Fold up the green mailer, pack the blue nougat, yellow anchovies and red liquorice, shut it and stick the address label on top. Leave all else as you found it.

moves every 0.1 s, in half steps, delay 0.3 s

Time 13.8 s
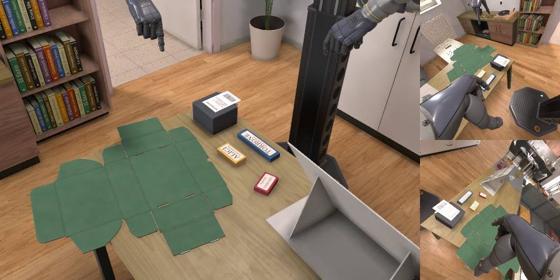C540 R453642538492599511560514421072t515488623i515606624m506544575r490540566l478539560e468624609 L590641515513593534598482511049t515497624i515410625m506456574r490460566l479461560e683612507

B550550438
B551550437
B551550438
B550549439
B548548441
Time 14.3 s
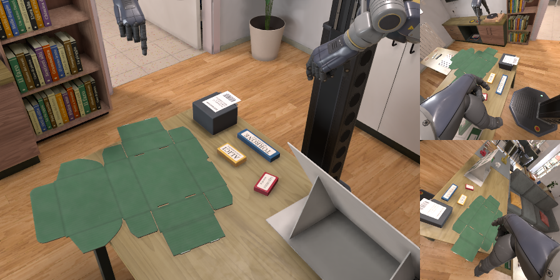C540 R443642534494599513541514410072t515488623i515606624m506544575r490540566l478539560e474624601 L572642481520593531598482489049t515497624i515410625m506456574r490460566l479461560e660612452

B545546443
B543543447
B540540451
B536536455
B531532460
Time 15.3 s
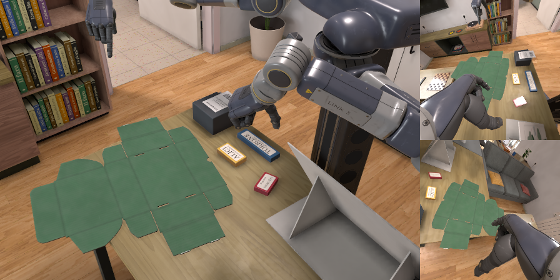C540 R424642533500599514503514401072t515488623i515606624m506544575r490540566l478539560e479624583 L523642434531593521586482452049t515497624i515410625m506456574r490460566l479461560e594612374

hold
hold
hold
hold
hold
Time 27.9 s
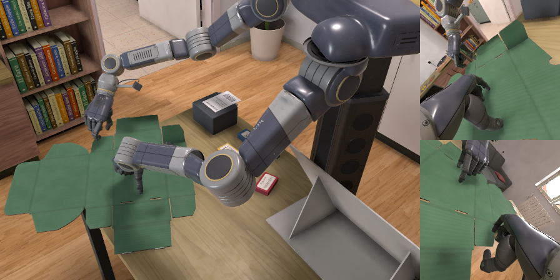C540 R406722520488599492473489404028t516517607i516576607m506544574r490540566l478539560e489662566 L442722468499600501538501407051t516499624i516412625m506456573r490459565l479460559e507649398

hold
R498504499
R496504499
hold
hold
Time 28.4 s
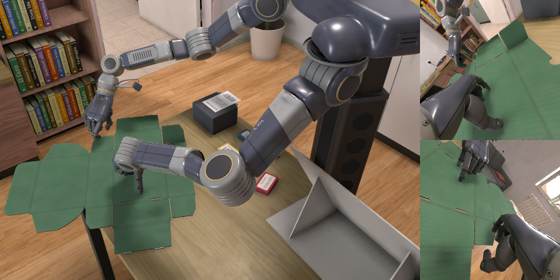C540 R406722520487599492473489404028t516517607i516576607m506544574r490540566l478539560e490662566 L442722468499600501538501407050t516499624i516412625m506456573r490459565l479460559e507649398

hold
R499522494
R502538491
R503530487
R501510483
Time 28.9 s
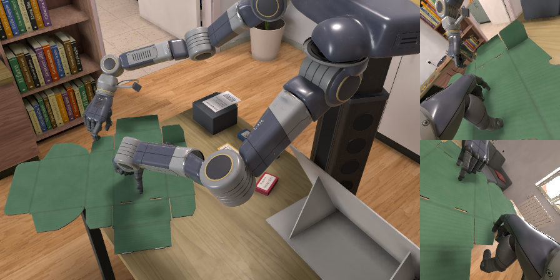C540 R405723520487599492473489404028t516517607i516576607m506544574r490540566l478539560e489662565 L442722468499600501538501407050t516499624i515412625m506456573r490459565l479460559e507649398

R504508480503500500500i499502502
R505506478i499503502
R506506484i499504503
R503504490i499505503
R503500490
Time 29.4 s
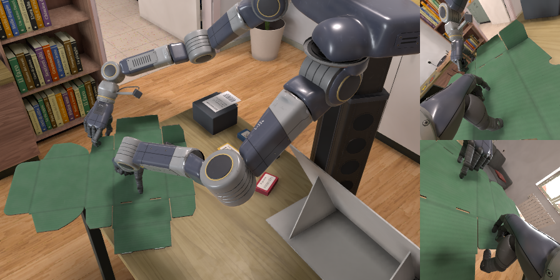C540 R406727517487599492472489405027t516517607i517574606m506544574r490540566l478539560e489663562 L442722468499600501538501407050t516499624i515412625m506456573r490459565l479460559e507649398

R503494490i499505502
R503480490e501496511
R503466487t501500502i500498499r500500499l501500499e502492517
R503454477t502502501i501494498m500500498r500500498l501500498
R505448465m500500497r500500497l501500497
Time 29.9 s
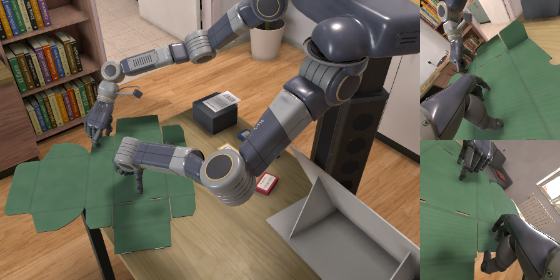C540 R406725516487599493472490404030t514516607i516579609m506544574r490540566l478539560e489663563 L442722468499600501538501407051t516500624i516412625m506456573r490459565l479460559e507649398

R507452454
R510460444498500499500t502505499m500500498r500501498l500501498
R512476435t503504497i500503500m500500503r500500502l500500502
R513496428t503505497r500500502l500500502
R513518428t504503498i500503501
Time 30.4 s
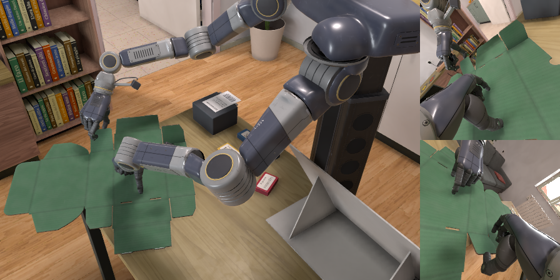C540 R407712510486599493472490405030t513513609i517574607m506544571r490540563l479539557e489661566 L442722468499600501538501407051t516500624i515412625m506456573r490459565l479460559e507649398

R511520436r500500501l500500501e493504476
R511530442
R509540445
R507552454t500499500
R505556465
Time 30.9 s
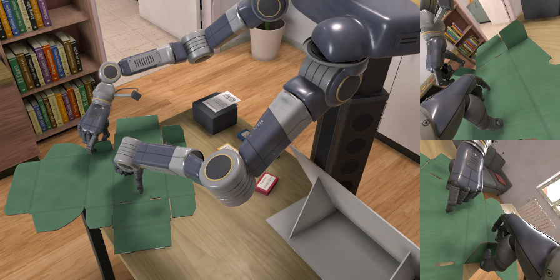C540 R410713492487599493472490404027t517519606i516577608m506544574r490540566l479539559e487662560 L442722468500600500538501407050t516499624i516411625m506456573r490459565l479460559e507648398

R504538480t500498500
R501514493
Rt500498500
Rt500498500
R503506500
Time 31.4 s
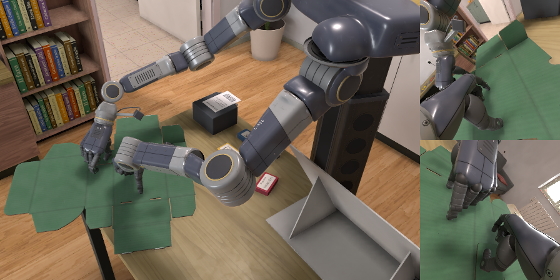C540 R412723483487599493472489405027t517518606i516577608m506544574r490540566l479539559e487664552 L442722468499600500538501407050t516499624i515411625m506456573r490459565l479460559e507648398

R517482514
R531452528
R535432536t500498500e526506563
R537436541t500499500
R529460565500494497500
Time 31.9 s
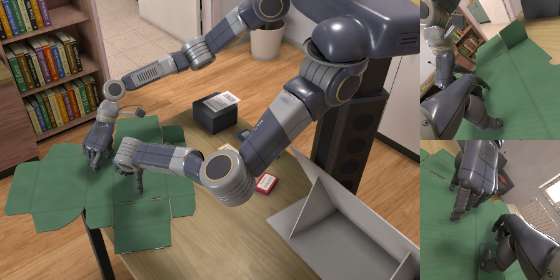C540 R414720485487599493472489404028t516517606i516577608m506544574r490540566l479539559e488665555 L442722468500600501538501407050t516499624i516412625m506456573r490459565l479460559e507649398

R517486592499490494500t500501500
R512498605499488492500
R512502608499488492500e523494542
R510512604499488494500e518492538
R507526602499488494500
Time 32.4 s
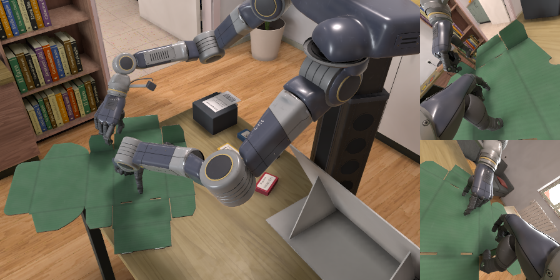C540 R422709503489599492476489403029t516517607i516577608m506544574r490540566l479539559e496667569 L442722468499600500538501407050t516499624i516411625m506456573r490459565l479460559e507649398

R507538599499488494500
R506544596501488493500
R505548595501488493500
R504546589499490494500
R502528554500494497500
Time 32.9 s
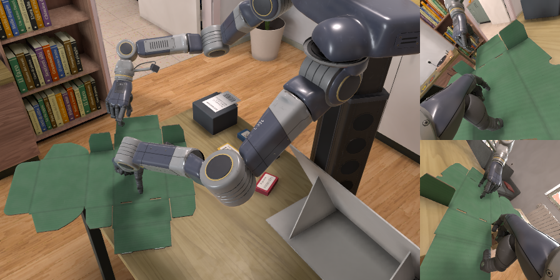C540 R425715531495599490487489401028t516517607i516577608m506544574r490540566l479539559e502666578 L442722468499600501538501407050t516499624i515412625m506456573r490459565l479460559e507649398

hold
R498500499
hold
hold
hold
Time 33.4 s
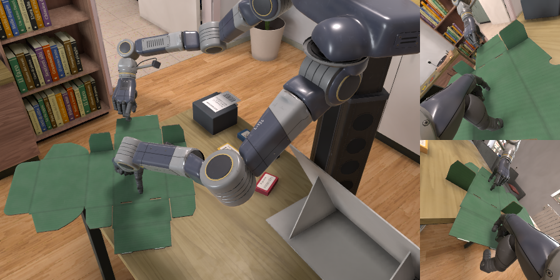C540 R426723546499599489493489401028t516517607i516577608m506544574r490540566l479539559e500663579 L442722468499600501538501407051t516499624i516412625m506456573r490459565l479460559e507649398

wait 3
R501518496
R503536490501500498500
R504528485e499502494
R503510484
R504506480
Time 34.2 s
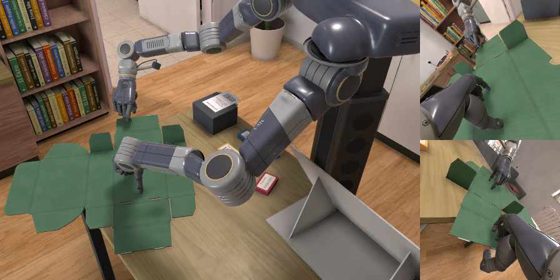C540 R427725546499599489492489401028t516517607i516577608m506544574r490540566l479539559e500663579 L442722468499600501538501407051t516499624i516412625m506456573r490459565l479460559e507649398

R505504475i499502502
R504502483i499503502
R503500487
R503498487t500501499i499503501
R501492486t500502499
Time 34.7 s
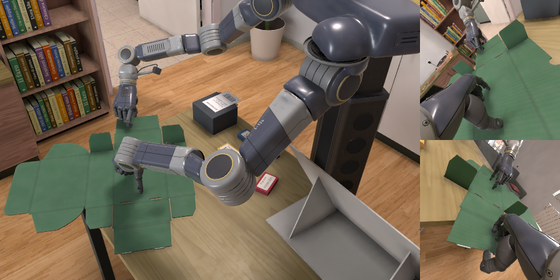C540 R427726542499599490492490401028t516516607i516575607m506544574r490540566l479539559e500664578 L442722468499600501538501407051t516500624i515412625m506456573r490459565l479460559e507649398

R500478487t501502499
R501464486i500499500
R503452477t501504498
R505446465t501504498
R507450454t502505497i500499499
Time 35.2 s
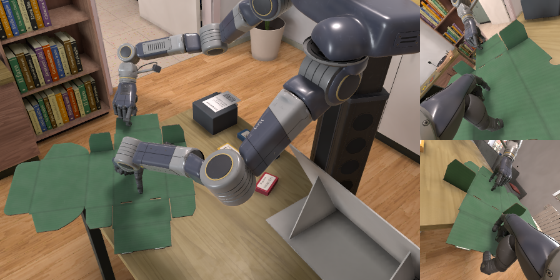C540 R427723542499599490492490401031t515515608i516578608m506544574r490540566l479539559e500664578 L442722468499600501538501407051t516500624i515412625m506456573r490459565l479460559e507649398

R509458445e500500503
R512472435e500502497
R512486429e499508489
R510502431e498512483
R509510435t500499500e500512482
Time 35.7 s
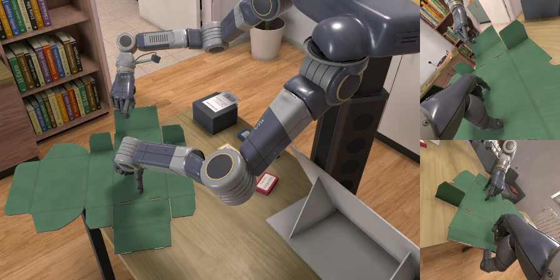C540 R429710533499600490492490401026t516519606i516577607m506544574r490540566l479539559e501664580 L442722468499600501538501407051t515500624i515412625m506456573r490459565l479460559e507649398

R512522435e499514479
R512528435
R506520458t501501499
hold
R500502497t500499500
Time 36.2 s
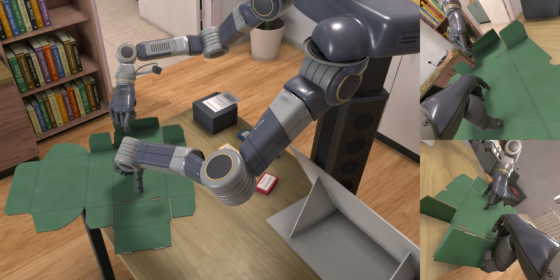C540 R432712516500600490493490401027t516518606i516577607m506544575r490540566l479539559e501666576 L442722468499600501538501407051t516499624i515412625m506456573r490459565l479460559e507649398

hold
Rt500499500
Rt500499500
R499488504t500499500 L506526492
R500462516t500499500 L505512494t499498500i499498500
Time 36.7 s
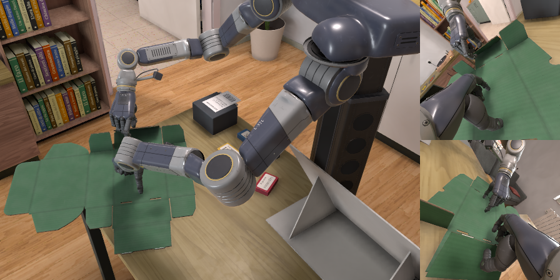C540 R432713512499599490492490401027t516518606i516577607m506544574r490540566l479539559e501667574 L442722468499600501538501407050t516499624i515412625m506456573r490459565l479460559e507649398

R500438526t500499500 L514498480t500495497i500504492m500500501r500500501l500501501e514496480
R501430530 L534484453503498503500t500489490i500511482e539492449
R506450508502500501500t499493507i499508509 L554480431503492505500t500488483i501511484e568494427
R516496462506500499500t499490514i499511518 L570490425502486510500t500491486i500502493e586500423
R519534427508500499500t499489516i500508515 L575504427502482510500t500498492i501501498e597506432
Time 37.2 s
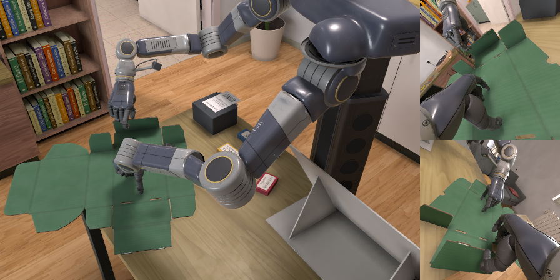C540 R432704516500599490492490401028t516517607i516577607m506544574r490540566l479539559e501666577 L443721465500600500537500407044t516494623i515415621m506456574r490460566l479461559e508648396

R517548416508502499500 L576510430502480510500t499500501i500502499e605508444
R516550417507502501500t502497504i500502501 L572512432502480510500t500493501i502510496m500500498r500500498l500499498e611504454
R518550419506502499500t501500501i500503501 L572510432502480510500t500497499i500502499m500501500r499500500l500499500e613502464
R517546429506502499500t500499500 L560508446502484507500t501500498i500498501m500500501e594502477
R514542449504500501500 L533504473502492504500t500503498m500500501r500500501l500500501e549502491
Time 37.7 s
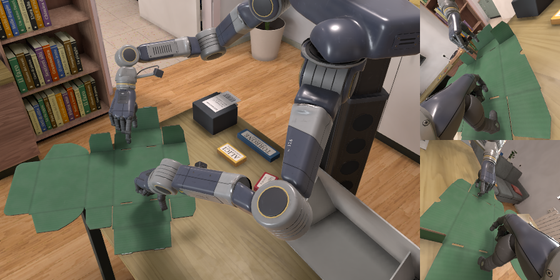C540 R435708503500600495491495400046t515504624i515587625m506544574r490540566l479539559e499666574 L461720446490600502551507414030t516484609i516424608m506456574r490460566l479461560e532648377

R506538471502500501500t499499500
R500538490 Li500499500
R500536500
R503534503
R505538504
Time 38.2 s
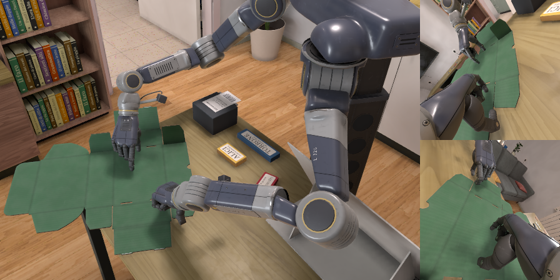C540 R438719488500600500491500400049t515503624i515590626m506544574r490540566l479539559e496668565 L471722437485599503558511419028t516483607i516424608m506456574r490460566l478461560e552648371

hold
hold
Rt500504501i500502500
Rt499504501
L497500500
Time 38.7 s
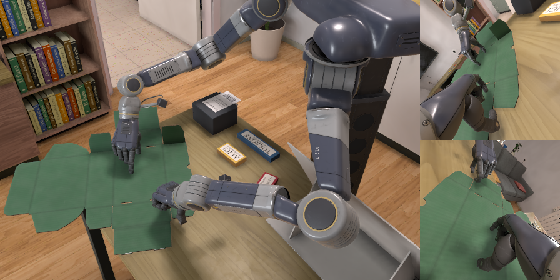C540 R438721488499600499490499400050t515501624i515589625m506544574r490540566l479539559e496669563 L471722437485599503558511419028t516483606i516423608m506456574r490460566l479461560e551648372

Rt498505501 L494502501
Ri499503500 L493502499
Rt498506501
hold
hold
Rt498506500 L496520502
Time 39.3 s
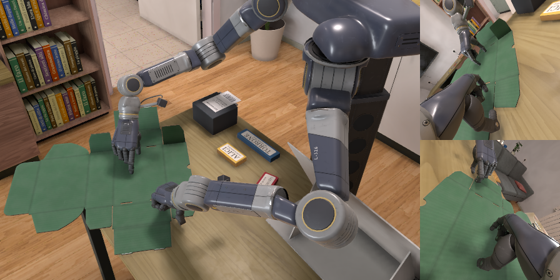C540 R437721488500600499490499400050t515501624i515589625m506544574r490540566l479539559e496669563 L471722436485599503558511419028t516483606i516423608m506456574r490460566l479461560e551648372

Rt499507500i500503499 L495536503
L495528509
R503538505 L496510515
Rt498507501i499503500 L495504519
Rt498508501 L495504522
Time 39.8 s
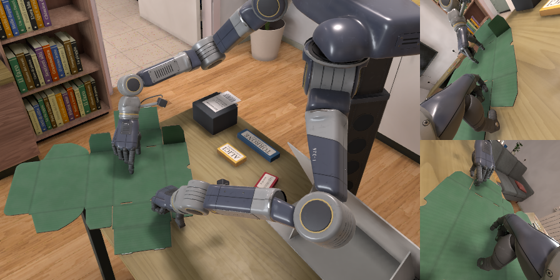C540 R438721488500600499490499400050t515502624i515590625m506544574r490540566l479539559e496669563 L470726437485599503558511419028t516483606i516423608m506456574r490460566l479461560e550651373

L496502517t502500500
Ri500503501 L496502515
Rt499509501 L496498515
L496492515
L496478515t504497499e494488495
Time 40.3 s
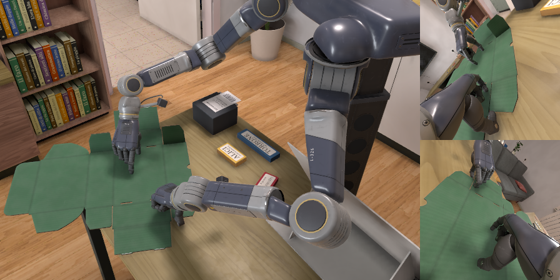C540 R438721488499600500490500400050t515502624i515590625m506544574r490540566l479539559e496669563 L470726439485599502558510419030t514485607i516423608m506456574r490460566l479461560e548651374

Rt498510501 L496464517t505496498
L494452529t505495498
Ri500504499 L493448541t505494497
L490452554
Rt498510500 L489462564t505493497
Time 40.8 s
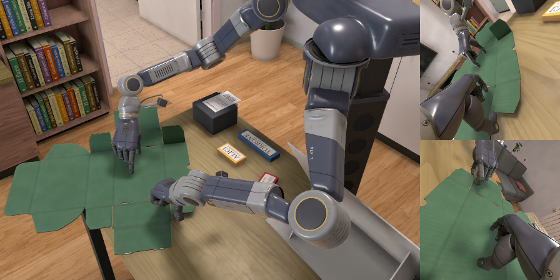C540 R438721488499600499490499400050t515502624i515590626m506544574r490540566l479539559e496669563 L469721440485599502558510419032t514486608i516423608m506456574r490460566l479461560e547649372

Ri500504500 L487480572t505494497
Rt499511500 L487502572
L487522567
Ri500502500 L487534559500500500500t502504502
Ri500501500 L488544555t501506502
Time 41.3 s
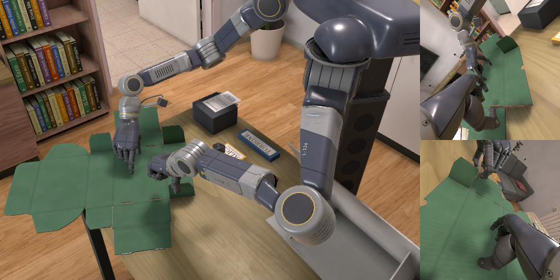C540 R438721488499600500490500400049t515503624i515592625m506544574r490540566l479539559e496669563 L467708454485599502557510419023t517477604i516423608m506456574r490460566l479461560e541648374

Rt499508501 L488542555t500505502e475538539
Ri499500500 L490552546t499504501
L492556535t498503501
L496538520500502500500t498502500
L501512506500504500500t498496500i500504500
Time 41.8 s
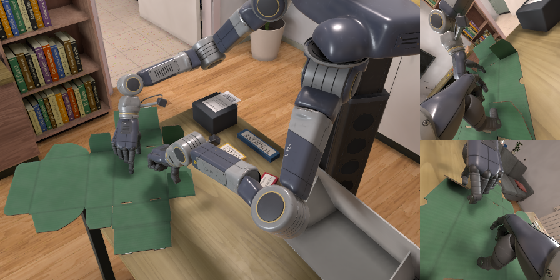C540 R438721489500600500490500400049t515504624i515592625m506544574r490540566l479539559e496669564 L465718469486599502557510419027t519482606i516423608m506456574r490460566l479461560e532658384

Rt500509501 L512490489500512500500t500488500i501512500
Ri500501500 L522470477500520500500t501488500i501512500
L528460466502524501500t501491500i502512500
Ri499500500 L533466463501524498500i501505500
Rt500509501 L533474460497524495500t500498500i500505500
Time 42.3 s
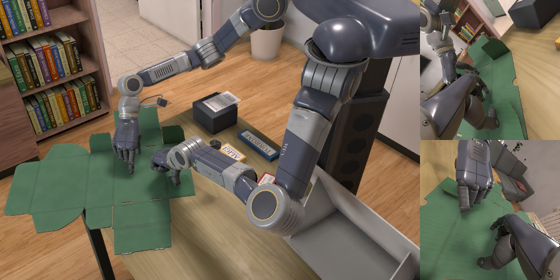C540 R438721488500600500490500400049t515503624i515591625m506544574r490540566l479539559e496669563 L467722471485599503552510415018t517476607i517431608m506456574r490460566l479461560e530660387

L532482459492526494500t500495500i500505500
Rt501510501 L530490457489526491500t500497500i500501500
L526494462488522490500t500498498i501506497m500500499r500500499l500500499
L515498476491514492500t501492495i502512494m500500497r500500497l500500497e495476493
Rt501510500 Lt502486492i504517490m500500497l501500497e494486498
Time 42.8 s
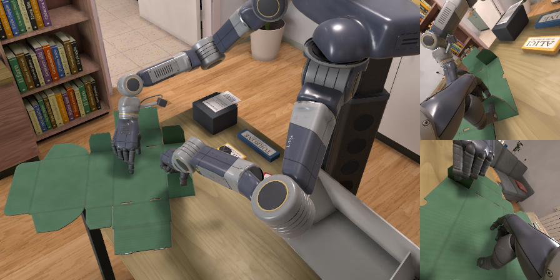C540 R438721488500600500491500400049t516502625i515590625m506544574r490540566l479539559e496669563 L476714461489599503531506405004t517468607i518441608m506457574r490460566l479461560e531643375

Li503513493m500500497r500500497
Lm500500497r500500497l501499498
Rt502510500 Li502511493m500500497l501500498
Rt502510501 L493502499t502486493i503514492m500500497r500500497l500500498
L476490498502502494500m500500497r500500497l500500498
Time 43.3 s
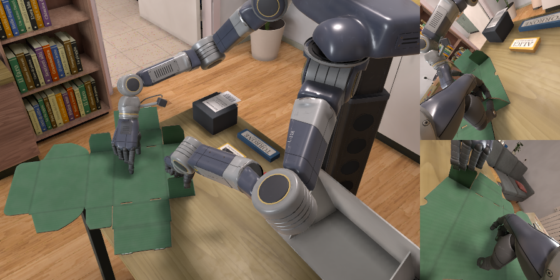C540 R437721488500600500491500400049t516503624i515591625m506544574r490540566l479539559e496669563 L479713456493600498523500403000t518463604i519448605m506457570r490460562l479461557e531638373

L451480496502504491500
L434480495502504488500t502485491i503514491m500500497r500499497l500499498
Ri500499500 L430488494502504488500
L427498494503504490500
Rt503510501 L427510494503502490500i503515489m500499499r499499499l500499499e452508536
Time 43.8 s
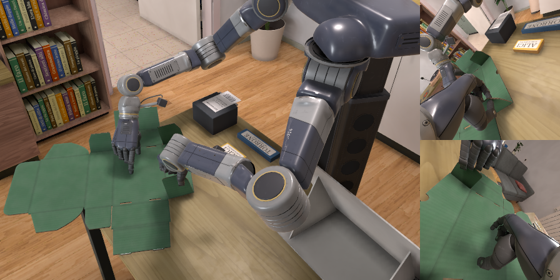C540 R437721488499600500491500400049t516503624i514591625m506544574r490540566l479539559e496669563 L474710456497600499521500402000t518463605i519449607m506456565r490460559l479460553e528638374

Ri501498501 L430524494502502488500
L434536495500504490500
L443546497500504490500t502486494i503516487r500498499
Rt502509501 L453550497500502490500
Rt502509501i500497501 L472536500501500493500
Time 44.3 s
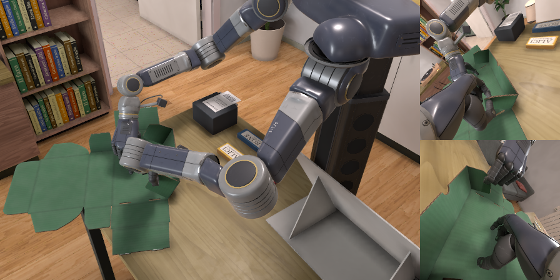C540 R437721488499600500491500400049t516503624i515591625m506544574r490540566l479539559e495669563 L458709454508600502517500401000t517462603i519448608m506456563r490458556l478458551e515639383

Ri500497500
hold
Rt500507500 Lt506485492
Rt499510500i500492501m500500497r500501498l500500498 L497502500500500500500
Rt499511500i500491501r500500497l501500497
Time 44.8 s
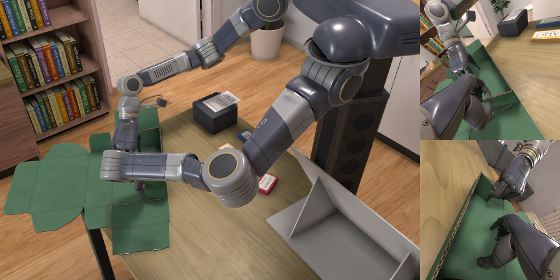C540 R437721488499600500491500400049t516503625i515591625m506544574r490540566l479539559e495669563 L450716454514599503515501401000t515463605i520449607m506455563r490457556l478458551e508644393

Ri501491501m500500497r500500497 L496504502
Rm500500497r500500497l501501497
Rm500500497r500500497
L497502500500500500500
Rm500500497r500500497l500500498
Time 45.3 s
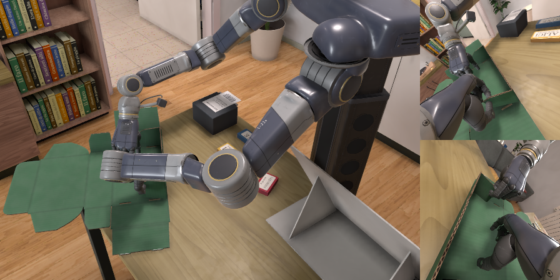C540 R437721488499600499490499400050t516502624i514590625m506544571r490540563l479539557e496669563 L450715454514599503514501401000t515463605i520449607m506455563r490457556l478458551e508644393

hold
Rm500500497r500501497l500500498
hold
Rt500509501i501494501m500500497l500501498 Lt504491496i502508494
Rt499507501i500496501m500501499r499502499l500501499 Lt500499500i500501500
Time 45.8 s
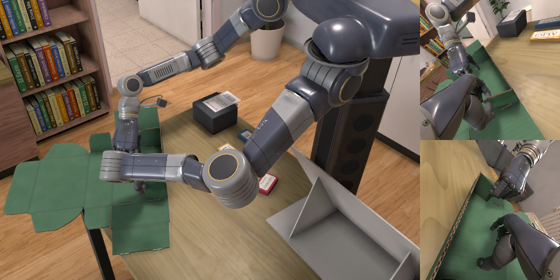C540 R437721488499600499490499400050t516502624i515590625m506544566r490540559l479540553e496669563 L451715453514599503513501401000t515463605i520449607m506455563r490457556l478458551e508644393

Rt499506500i500497500m500500501r499501501l500500501 Lt500501500i500499500
Rm500500503r500500502l500499502 Lt499503501i500497500
Rt500508500i501495500 Lt500504500i500496500
Rt500507501i501496501 L499502502t500507501i499490500m500501502r500501502l500501501
Rt499505501i500497501m500500501r500500501l501500501 Lt502504500m500501506r500502504
Rt499504501i500498501m500500502r500500502l501500502 Lt502500501r500504505l501502505
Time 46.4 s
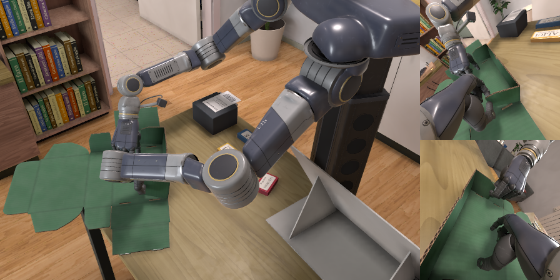C540 R437721488499600499490499400050t516502624i514590625m506544566r490542558l478541553e496669563 L450715454514599503514501401000t515465605i519448607m507455563r490457556l478458551e508644393

Ri500499500 L488494498t502504501i499492501m500500506r500502506l501501504
Rm500500502r500499502l500500502 L467478496497498500500t500512502i498485501m500500506r500500504
Rt499505501i500498500 L447480482499490504500t499512500i498486500r500499503l500500502
L436506455500474513500t498508500r500500502
Rt499504500i500499500m500500501 L431528433501462521500t499503499r500500502l500500502e521514484
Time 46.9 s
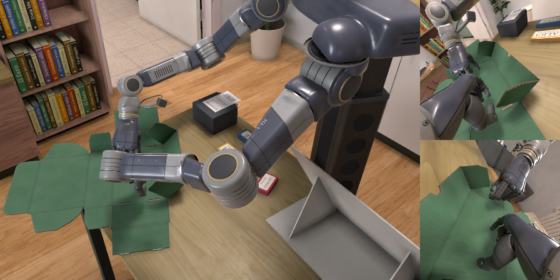C540 R437721488499600499490499400050t516502624i515590626m506544568r490541561l479540555e496669563 L450715454514599503514501401009t517470606i518437607m507457569r490460561l479460555e508644393

Rr500500501 L430534422501458524500t500501500r500500502l500500502e525516482
Rt499503500m500500502l500499501 L430534422500458526500
Rt499503501i500500501r500500502 L430532422498458524500
L446526437499466520500
Rm500500501l501500501 L473514467500482510500
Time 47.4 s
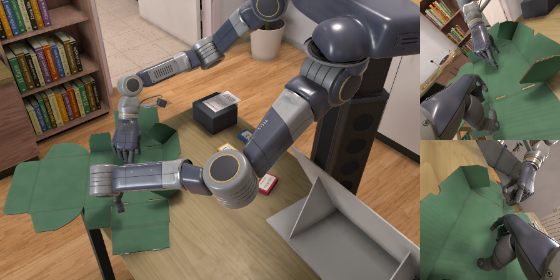C540 R437721488499600499490499400050t516501624i514590625m506544570r490540562l479540556e496669563 L432717440500600505538504408028t516483607i516423607m507457574r490460565l478460558e509644393

L491506492
Rt499504501
Rt499505501i500498500
Rt500506500i501497500m500500498r500500499l500500499 L496510505
Rr500500498l500501498 L491526505500502500500
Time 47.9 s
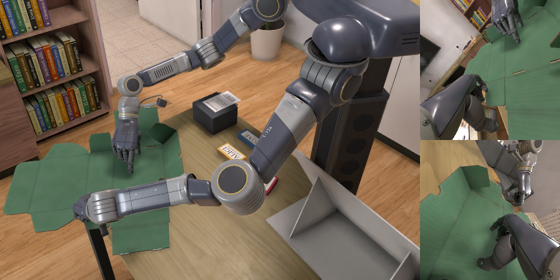C540 R437721488499600499490499400050t516502624i514589626m506544572r490540564l479539558e496669563 L421722427486599503558510419028t516483607i516423607m507457574r490460566l478460559e512649393

Ri501498500m500500498 L490532510
Rt499505501 L496520515
Rt499504501i500499501 L496506517
Rt499503501m500500501l500499501 L498504522
Rr500500501 L498502522t501501500
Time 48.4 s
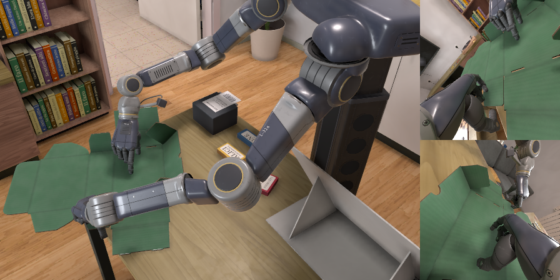C540 R437721488499600499490499400050t516502624i515590625m506544570r490540563l479540556e496669563 L420726428486599503557510418028t516483607i516423607m507457574r490460566l478460559e510651397

Rm500500502 L498502519
Rt499505501i500499500 L497500516
Rt499506501i500498500m500499500 L499496514t504498499
Rm500500498r499500499 L499488514e500490490
Rt499506500i501500500l500501499 L499472514t505497498e500482484
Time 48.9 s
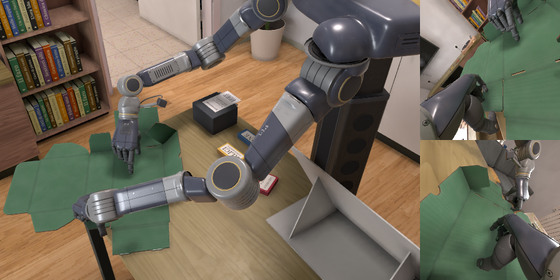C540 R437721488499600499490499400050t516501624i515589626m506544571r491540563l479539557e496669563 L419726431486599502557510419030t513485607i516423607m507457574r490460566l478460559e510651397

Rt499505500m500500499 L499458523t505496498e500478482
Rm500500501l501500500 L498450534e496474483
Rt499504501i500501501r500500501 L495450547t505496497e490472490
Rl501500501 L493456559t505495497e486474499
Rm500500501r500500502l500500501 L492472569e482480509
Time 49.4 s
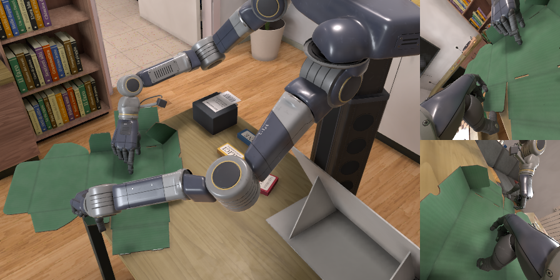C540 R437721488499600499490499400051t516501624i515589625m506544570r490540562l478540556e496669563 L419721432485599502557510418030t515485608i516423607m507457574r490460566l478460559e510648394

Rt500504501i501500500l500500501 L493490575e478488518
Rt500508501i501496500r500501500 L491510573t502501500
Rt500512500i501491500m500500497r500500497l500500498 L491526568t502503501
L492540560t501505502
Rt500509501i501493501m500500497r500500497l501501498 L493550556t500507502
